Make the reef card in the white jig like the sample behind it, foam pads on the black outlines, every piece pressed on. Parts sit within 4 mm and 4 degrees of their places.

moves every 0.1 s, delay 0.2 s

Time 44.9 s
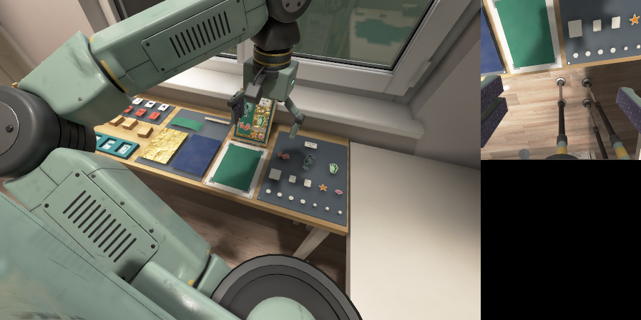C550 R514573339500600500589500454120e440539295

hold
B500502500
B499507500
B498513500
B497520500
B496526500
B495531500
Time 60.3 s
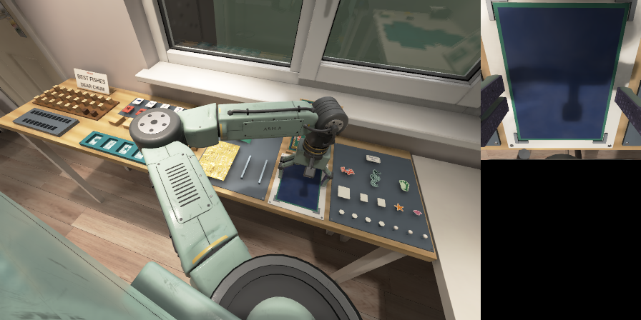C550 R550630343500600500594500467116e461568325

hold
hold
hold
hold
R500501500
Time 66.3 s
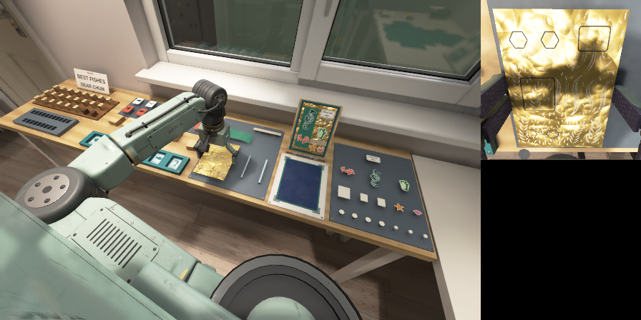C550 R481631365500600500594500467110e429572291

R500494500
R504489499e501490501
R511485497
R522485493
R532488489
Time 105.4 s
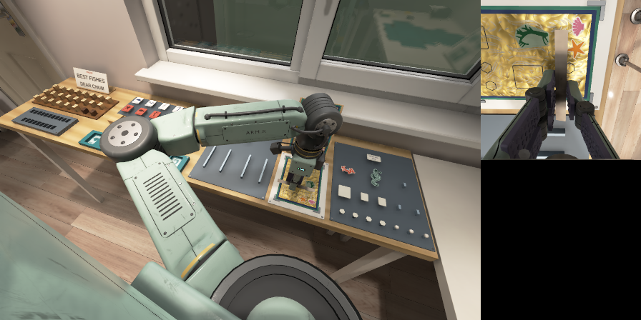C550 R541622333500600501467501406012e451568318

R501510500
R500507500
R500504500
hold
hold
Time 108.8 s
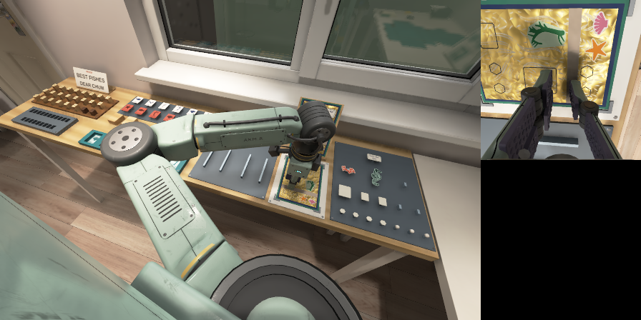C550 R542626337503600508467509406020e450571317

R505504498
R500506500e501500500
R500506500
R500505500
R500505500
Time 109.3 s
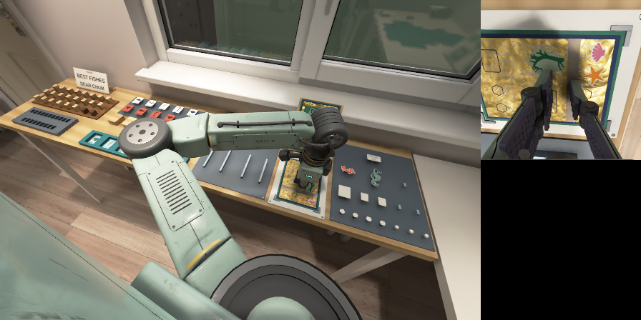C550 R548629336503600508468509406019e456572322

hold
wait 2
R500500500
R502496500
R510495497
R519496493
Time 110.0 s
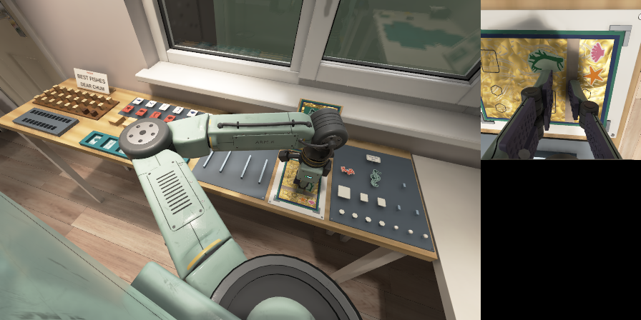C550 R547628336503600508468509406019e456571322

R524499491
R523501492
R515503495e514497508
R505505498
R500505500
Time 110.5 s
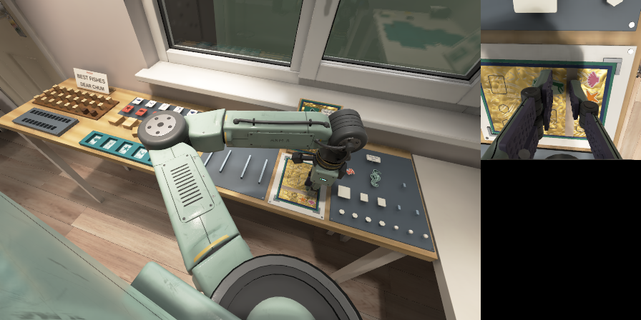C550 R556627332503600508467509406020e465571327

R500505500
R500505500
hold
hold
hold
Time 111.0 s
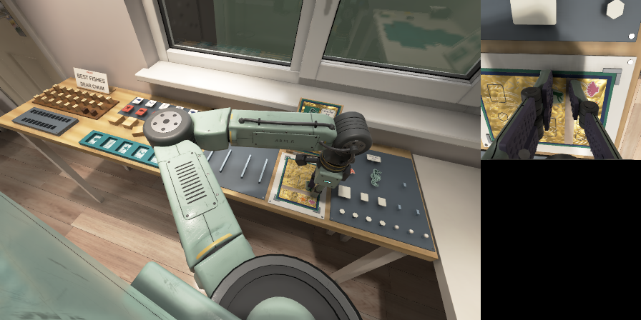C550 R558628332503600508467509406019e466570328

hold
R500499501
R501492501500501500500
R502485500500505500500
R505481499500510500523
R508484499499517501500
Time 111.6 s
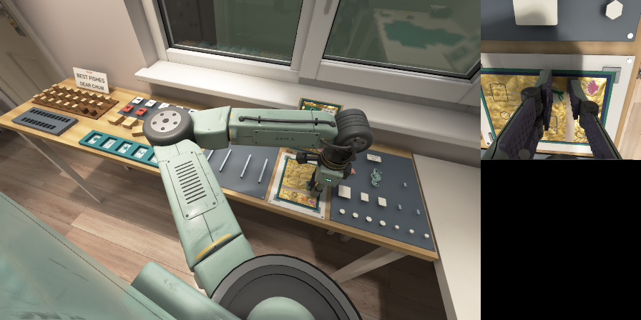C550 R558626332503600508466508406020e466570328

R512488500499524501500
R514494500499529501500e512498506
R516497499499533501500e515500507
R516499499498534501500e516503507
R517500498498534501500e519505508
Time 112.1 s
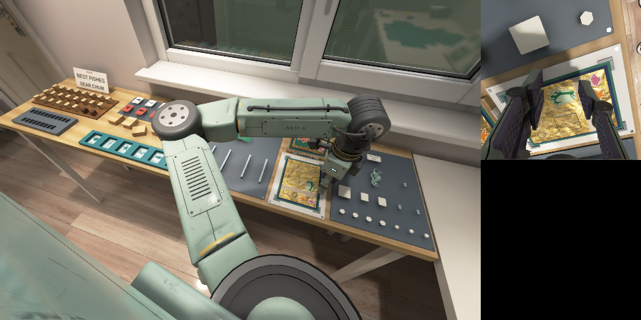C550 R564619332504600505432506427043e471567330

R517500499499534501500e519502507
R517500499500534501500
R516501499500534502500
R516499499500533502500
R516502499500532502500e518500506
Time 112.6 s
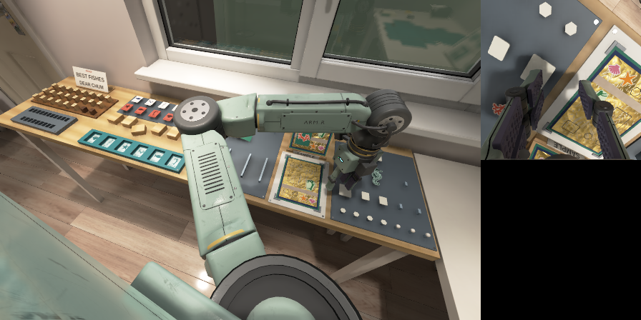C550 R572618331503600500402503480043e480568334

R514505499500528501500
R510507499501521501500
R507510499501514500500
R504510500500507500500
R501511500
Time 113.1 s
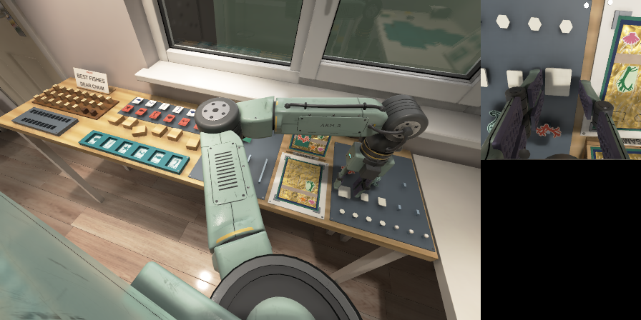C550 R579621331500600500404500529043e490570337

R500509500
R500506500
hold
hold
hold
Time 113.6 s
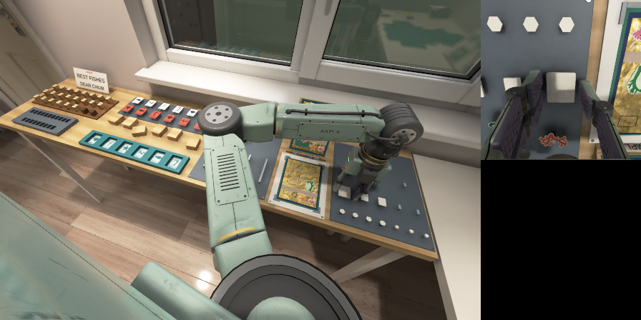C550 R580626331500600500405500532043e491573337

R500500500500500500490
hold
hold
hold
R500498500
R500494500
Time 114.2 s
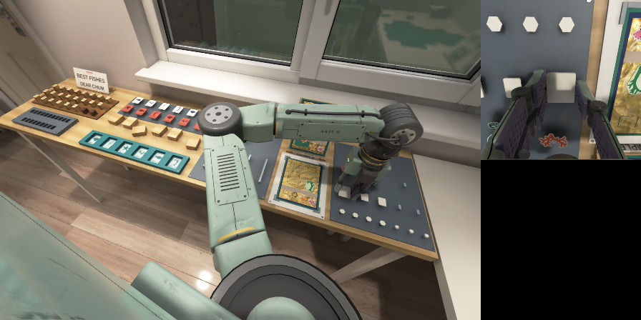C550 R580626331500600500405500532034e491573337

R496490501
R489487504
R478487509e476491494
R467490512
R458494516
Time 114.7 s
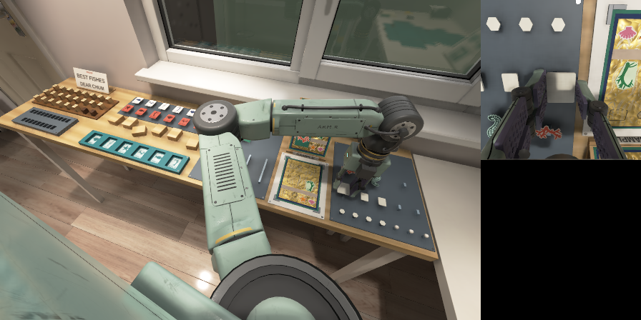C550 R577621332500600500405500532034e489571337

R452497518
R450502518e453504479
R454506517e459504479
R463510514e468506482
R473514510
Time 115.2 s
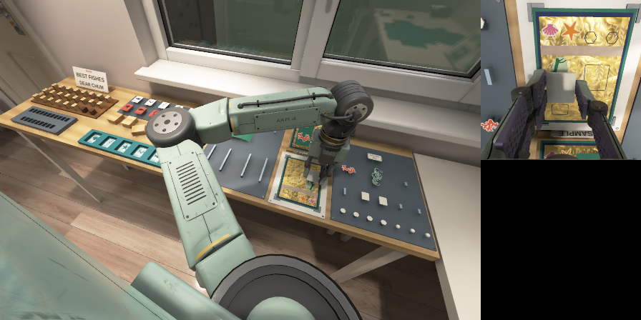C550 R554619340500600500405500532034e467570329

R484517506
R494514503
R499510500
R500507499
R500504500
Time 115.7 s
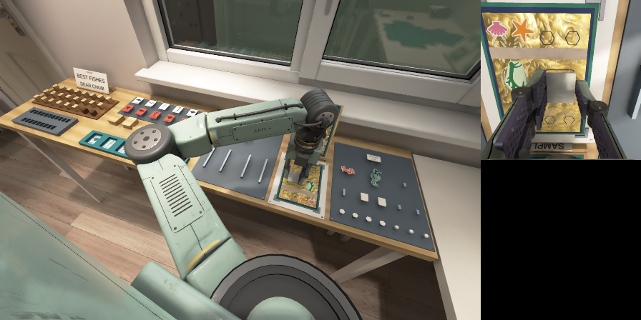C550 R543627344500600500405500532034e457576322

hold
hold
hold
R500500500500500500507
hold
hold
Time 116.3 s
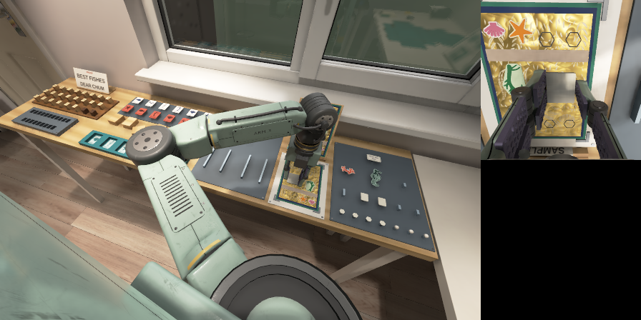C550 R544628344500600500405500532034e457577322

hold
R500498500
R500495500
R500495500
R500497500
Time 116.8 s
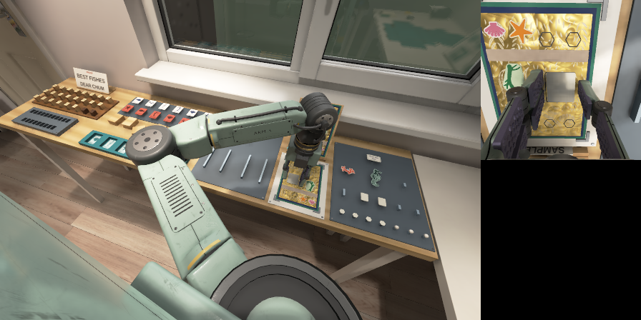C550 R543627344500600500405500532041e457577322

hold
hold
hold
R510500497499500495500
R518499494497500491500
R514501495
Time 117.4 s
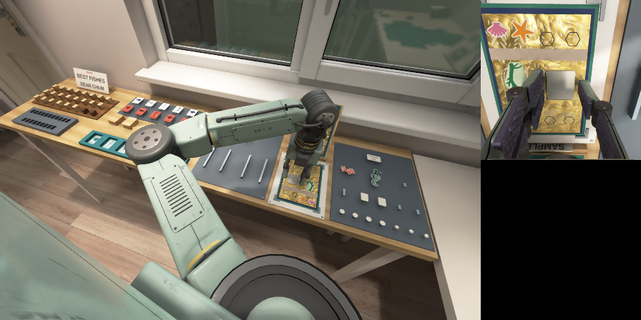C550 R543626344500600500405500532041e457576322

R505503498499500497500
R501505500
R500506500
R500506500
hold
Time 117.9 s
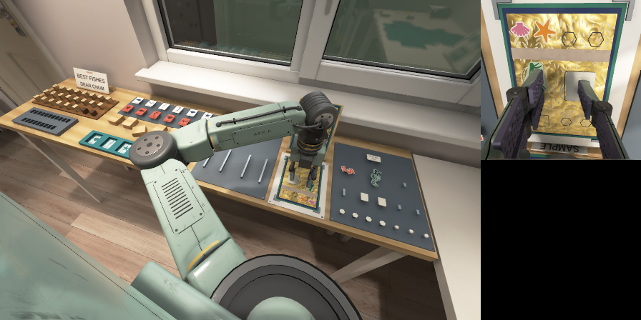C550 R549627342509600497406509532041e457581322

hold
hold
hold
R501499500e500495500
R502492499e501493501
R506486496500500500500
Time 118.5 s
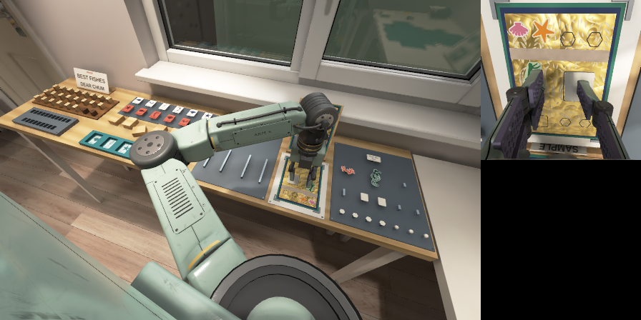C550 R548627343508600498406508532041e457581322

R512483491500500500478
R523485485500500501500
R532490480
R539494475501501502500e537489521
R541497473e541488519
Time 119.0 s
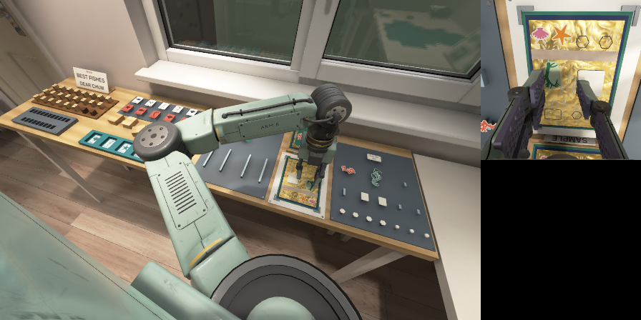C550 R556620338507600497406508532032e466575328

R544499471501500501500e547490519
R544501471500500501500e548493516
R544501471500500502500e550492514
R543500471e553493510
R544499471501500501500e553492507
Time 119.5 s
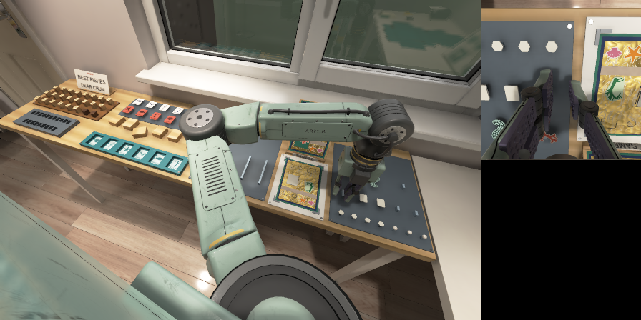C550 R578620323504600499406504533019e490571337

R543501472501500501500e555494503
R540502474501500501500
R536504476500500501500
R526507483
R518510489500500500500
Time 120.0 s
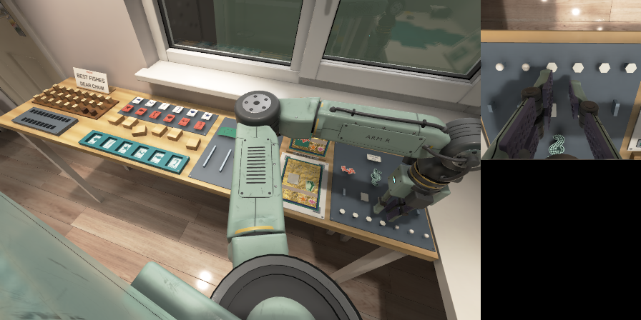C550 R600620309500600500405500533019e517567338

R508511495
R503511498
R500509500e499500500
R500506500e499498500
R500503500e500501500
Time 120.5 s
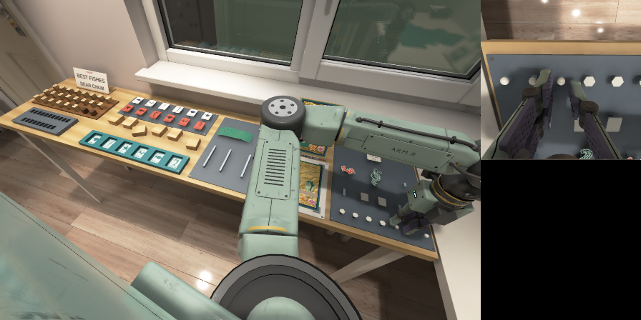C550 R607625304500600500405500533019e523569338

R500501500
hold
hold
R500500500500500500490
hold
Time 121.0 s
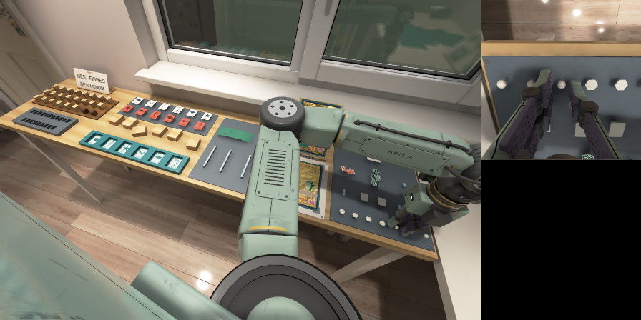C550 R607627305500600500405500533019e523570338

hold
hold
R500499500500500500497
hold
R500498500
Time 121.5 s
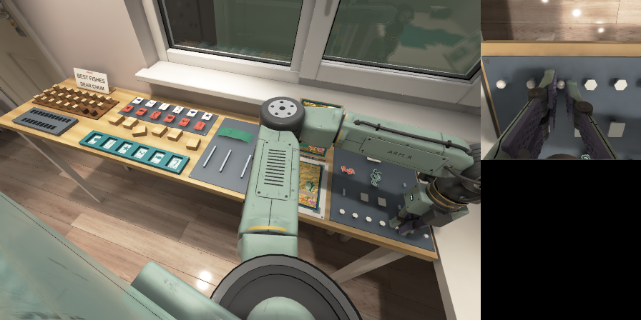C550 R607627305500600500405500533010e523570338

R500494500
R497489503500499500500
R491487508500497500500
R482488516500494500500
R473491524500492500500e465496503
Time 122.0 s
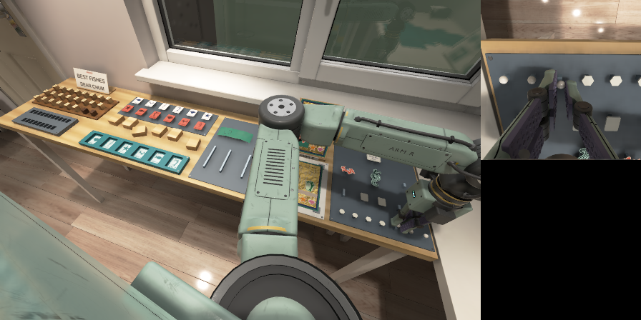C550 R606623305500600500405500532009e523569338

R465494531500489500500e455497502
R459496535500488500500e451498499
R457498537500487501500e448501497
R456499538500486501500e449503494
R457500537500486500500e453503491
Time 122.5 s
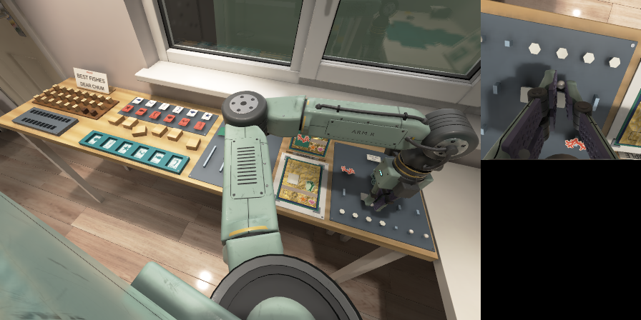C550 R589619320501600500401501514009e504567339

R456502538500487500500e454501488
R459503536500488501500
R462505534500488501500
R470509527500490500500
R477515519500493501500
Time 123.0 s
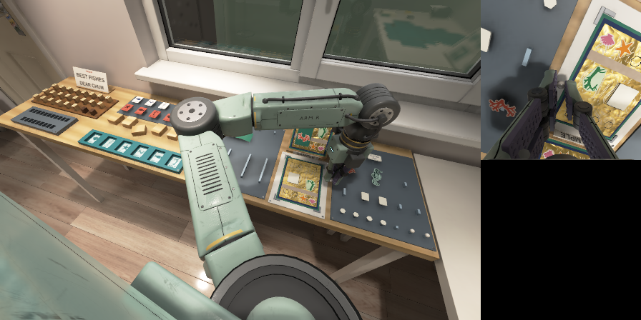C550 R566619339500600500400500490009e479568333

R487516511501496501500e491506496
R495514505e495503498
R499510501e499503500
R500507500500500500500e501502500
R500505500
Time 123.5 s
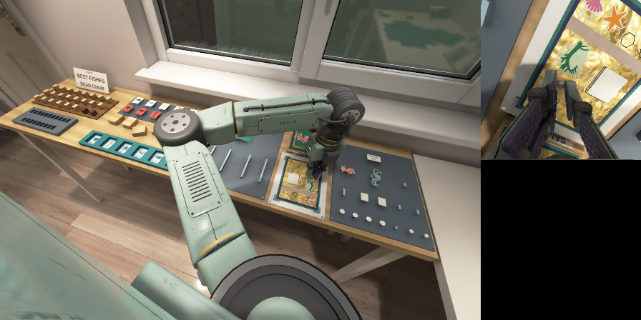C550 R558627346500600500402500481009e470573330

hold
hold
hold
R500500500500500500508
hold
hold
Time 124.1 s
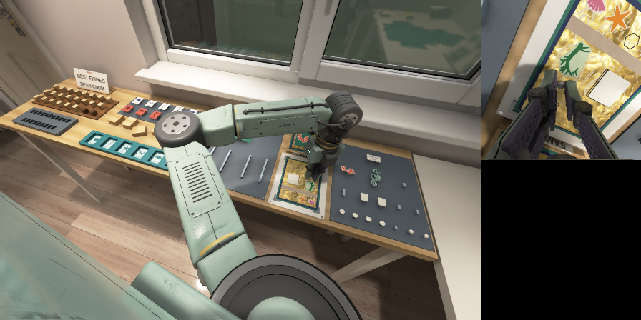C550 R558629346500600500402500481009e470574330

R501500500
R501498500
R501493500
R500491500
hold
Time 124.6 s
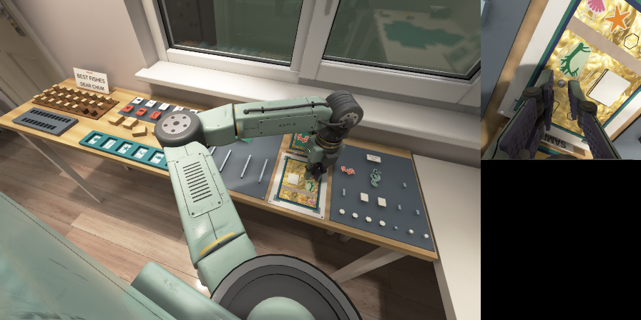C550 R558628346500600500402500481017e470573330

hold
hold
R504500498501500495500
R508500497501500491500
R507501497501500493500
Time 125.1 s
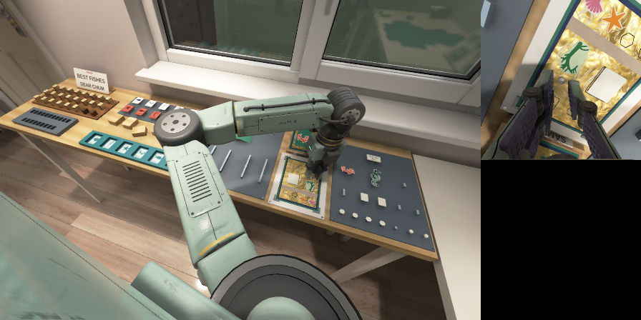C550 R559626346502600501402502481017e469573330

R503504499
R500507500
R500507500
R500506500
hold
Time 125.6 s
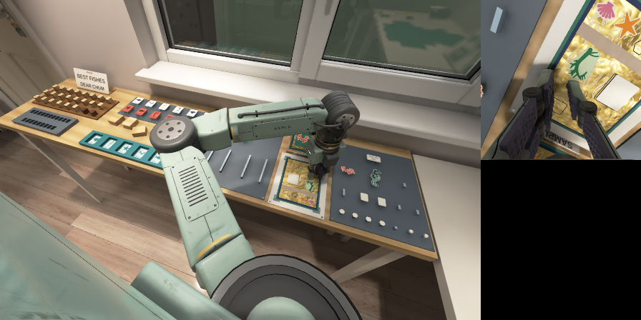C550 R561627346509600502402509481017e467576329

hold
hold
hold
R501499500
R502492499
R506486495500497500500
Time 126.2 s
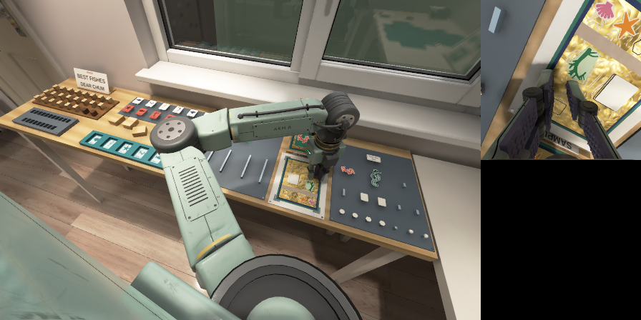C550 R560627346508600502402508481017e467576329

R512483490500493500503
R521486483500488501500e519485509
R528490476500484502500e528483512
R534495470499481502500e536486513
R538497468499478501500
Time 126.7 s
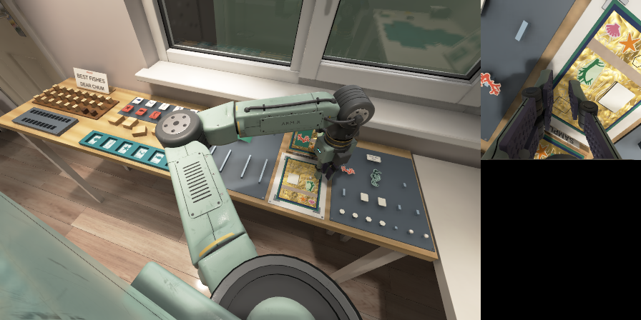C550 R566621341508600502405508471020e472572331

R540499466499477501500
R540499466499477501500
R540500466498477501500
R539500467498477501500e551491504
R540500466498477501500e552490501
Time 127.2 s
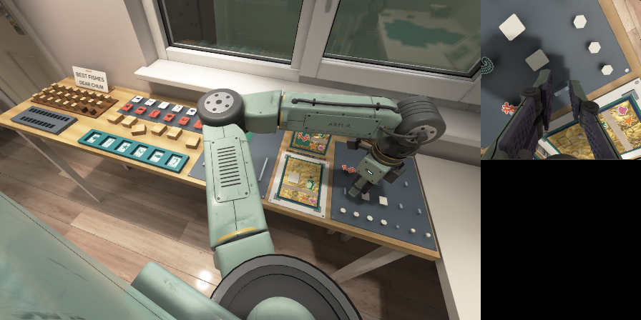C550 R587618323503600503425504434020e500564338

R540501466499477501500e552493498
R537504469499479500500e546499496
R532504473499481500500e538500495
R524506479499485500500e529500495
R516509486499490500500
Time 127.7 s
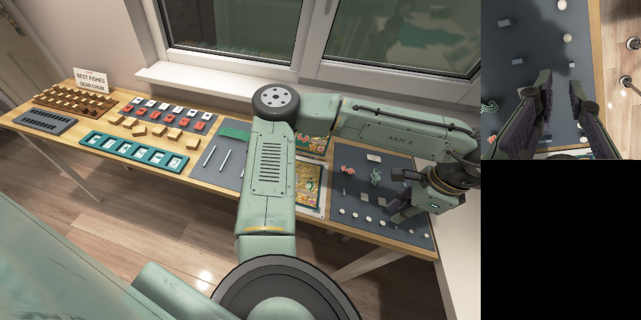C550 R606620308500600502453501412020e521563338

R508511493
R503512498
R500509500
R499506500
hold
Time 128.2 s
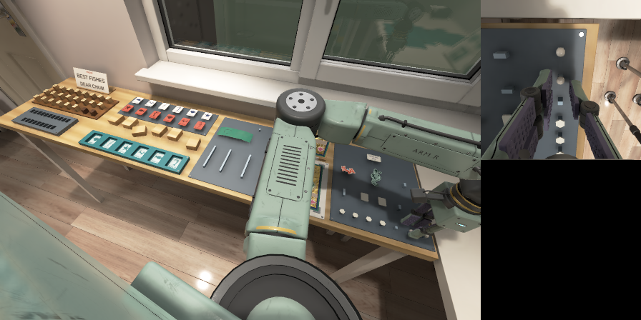C550 R613625301499600500467500405020e531564336

R500501500
hold
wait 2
R500500501500500500489
hold
hold
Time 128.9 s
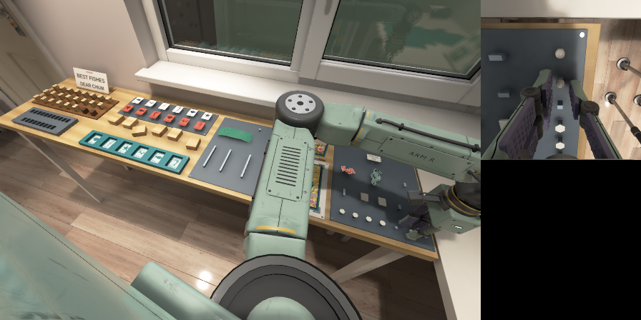C550 R613626301500600500467500406020e530565336

hold
hold
hold
R500498500500500500497
R500494500
R497489502
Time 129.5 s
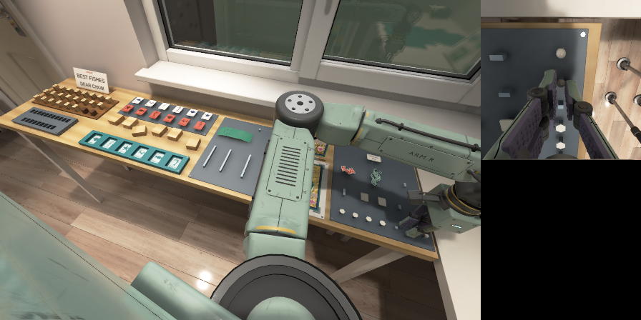C550 R613626301500600500467500406009e530565336

R491487507
R481488515e477493504
R472490523e463494506
R464493530e456497505
R459497534e451500503
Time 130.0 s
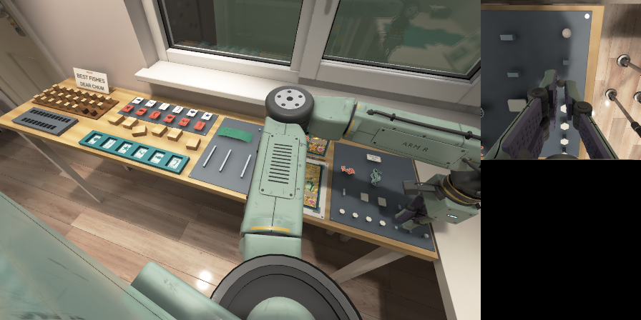C550 R608621306500600500467500406009e525563337

R456499536e446503501
R455499537e446505498
R455500537e448505495
R455501536e450504492
R456501536e454502489
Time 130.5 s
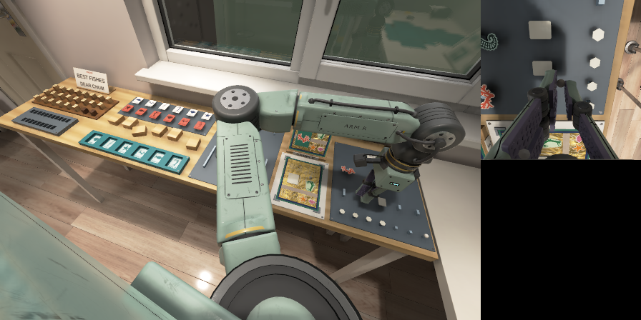C550 R586619324500600500467500406009e499564338

R456501537e456503487
R457502536e459505486
R462505532500500500500e467507487
R468510526e475508489
R476515519e483508492
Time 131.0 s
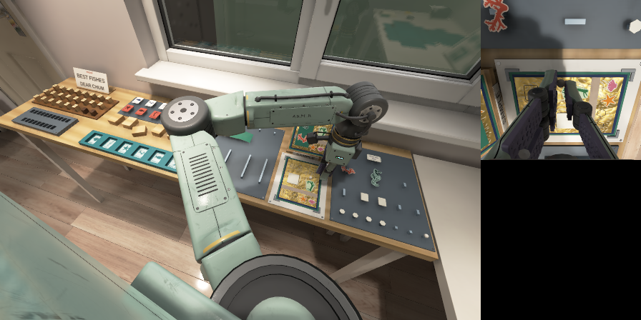C550 R561620344500600500467500406009e472567330

R487516511e489507495
R495514505
R499511501
R501506499
R501504499
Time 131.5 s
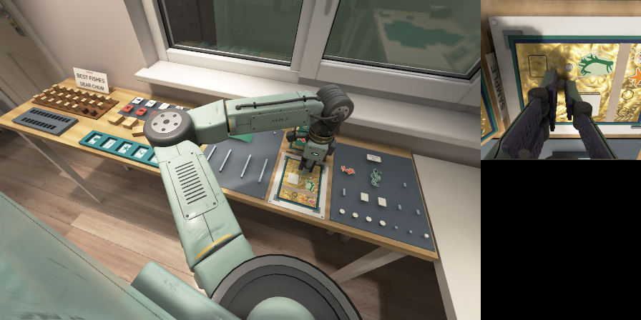C550 R554627350500600500467500406009e466571328

hold
R500500500
hold
hold
R500500500500500500508
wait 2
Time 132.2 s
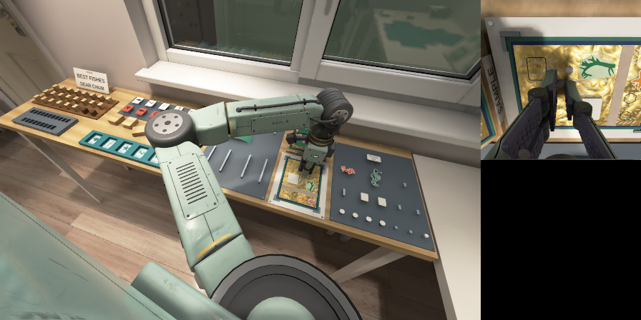C550 R554628349500600500467500406009e466571328

hold
hold
hold
R500498500
R500493500
R500492500
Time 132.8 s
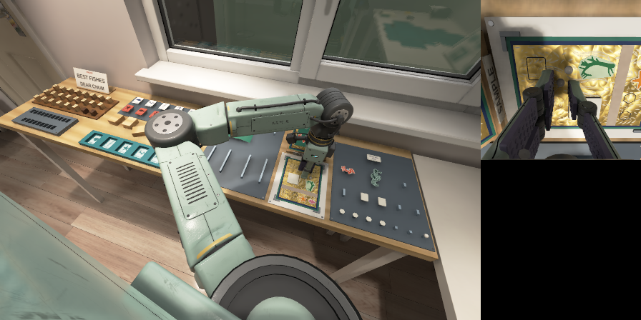C550 R554628349500600500467500406017e466571328

R500495500
hold
hold
R505500504504499498500
R509500507508499497500
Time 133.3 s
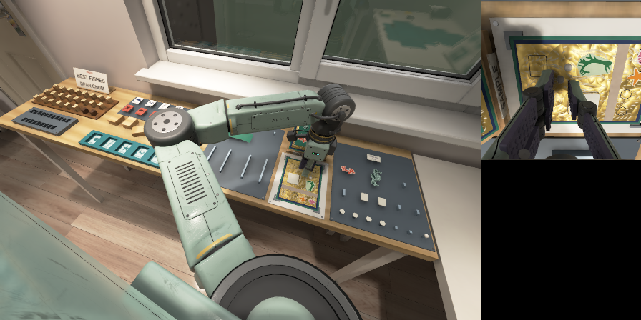C550 R554626349500600500467500406017e466570328

R507501504507500498500
R503503501
R500506500
R499507500
R500506500
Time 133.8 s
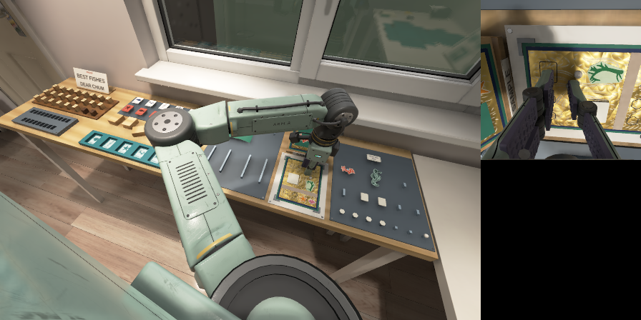C550 R556627351503600508468509406017e466570328

R500506501
hold
hold
hold
R500499501
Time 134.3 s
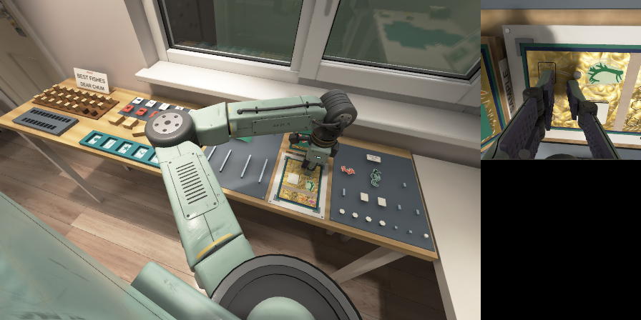C550 R556627351503600508468509406016e466571328

R501492501e501491500
R506486496
R513483489500500500503
R523487481499500500500
R532491475
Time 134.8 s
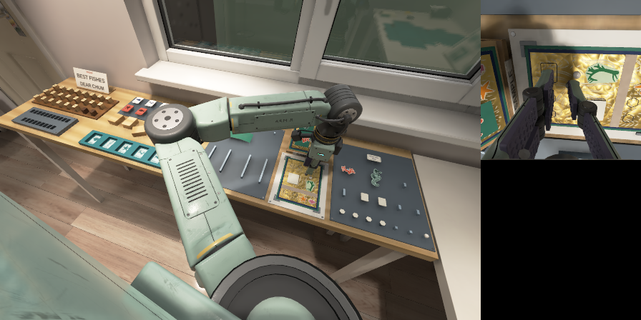C550 R558623350503600508468509406017e467568328

R539494469499500501500e538494515
R543496466498500501500e543491514
R545498464e547494513
R544500465498500500500e549496510
R545500465498500500500
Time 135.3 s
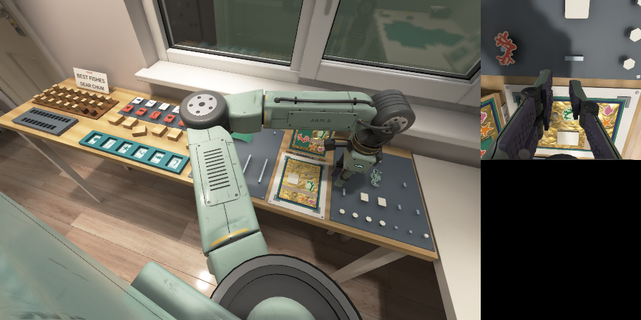C550 R577619335502600506468506406020e483564335

R544501465498500500500
R545500464498500500500e552498502
R545500464e554496498
R545500464499500500500e554498495
R544501465498500500500e553501492
